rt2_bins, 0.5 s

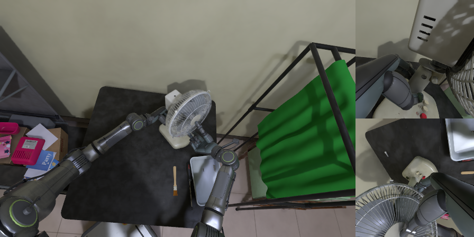R 748 248 232, 1 99 11, 0 11 -99, 114, tips 17 -11 147, 29 121 149, 8 122 149, -12 48 77, -26 47 67. L 750 373 116, 51 -71 -49, -81 -58 0, 35, tips 18 -28 147, 29 -79 149, 7 -83 149, -12 -51 67, -26 -50 61. Camera 347 78 1097, 38 27 -88, 75 -65 12

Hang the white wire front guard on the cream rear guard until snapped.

0 128 128 123 141 127 128 57 128 139 130 128 123 129 128 122 129 128 128 123 129 128 126 128 128 128 128 128 128 210 128 128 128 128 128 128 128 128 128 128 128 128 128 128 128
